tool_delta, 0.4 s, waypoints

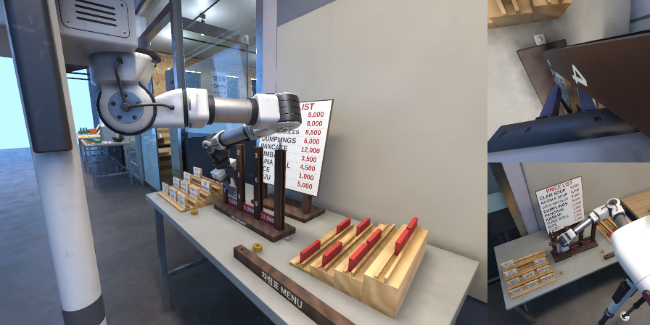R -44 290 943, 34 90 26, 72 -43 54, 31. Base. Camera 391, 0 18 98, 100 1 0

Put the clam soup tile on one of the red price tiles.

R502560371501500500500 B500500500
